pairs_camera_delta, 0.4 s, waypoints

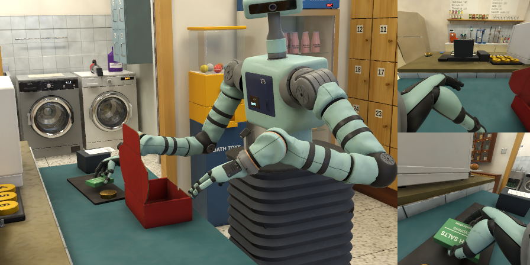R -359 173 1800, -42 86 -29, -72 -13 68, 34, tips 13 7 105, 13 70 106, 5 37 53. L 22 141 1266, -45 59 67, 75 -16 65, 81, tips 13 10 103, 18 -89 104, 3 -90 105. Base. Camera 588, -2 -98 -21

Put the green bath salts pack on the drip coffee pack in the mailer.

R: position x=+36 y=-38 z=-15 rotation rx=+0.0 ry=-10.9 rz=-2.1 grip=-15 thumb thumb_x=+1 thumb_y=+19 thumb_z=-2 index index_x=+1 index_y=-18 index_z=-3 middle middle_x=+0 middle_y=+0 middle_z=+0 | L: position x=+0 y=+0 z=+0 thumb thumb_x=+0 thumb_y=+0 thumb_z=+0 index index_x=+0 index_y=+0 index_z=+0 middle middle_x=+0 middle_y=+0 middle_z=+0
